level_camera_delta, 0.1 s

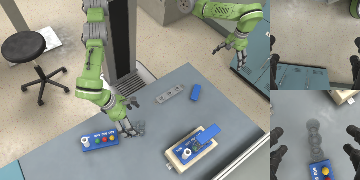R -9 722 342, 52 85 -2, 0 -2 -100, 105, tips 18 -60 146, 18 60 147, -18 60 147, -18 -60 147. L 470 770 705, 0 100 -4, -64 3 76, 126, tips 18 74 147, 18 -74 147, -18 -74 147, -18 74 147. Camera 867, 0 83 56, 100 0 0

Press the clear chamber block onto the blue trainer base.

R500505501503491503479t500513500i500488500m500488500r500511500 L500500500
